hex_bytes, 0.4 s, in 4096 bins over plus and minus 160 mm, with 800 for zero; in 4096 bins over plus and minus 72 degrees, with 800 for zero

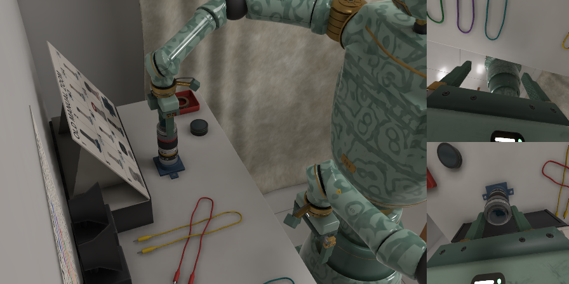R -116 909 1049, 0 100 0, 39 0 -92, 56. L 251 956 693, 0 100 0, -40 0 92, 110. Base. Camera 1874, 1 68 73, 100 -2 0

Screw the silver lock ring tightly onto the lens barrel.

8107FD7F5800802D41941800800800800800800000800800800
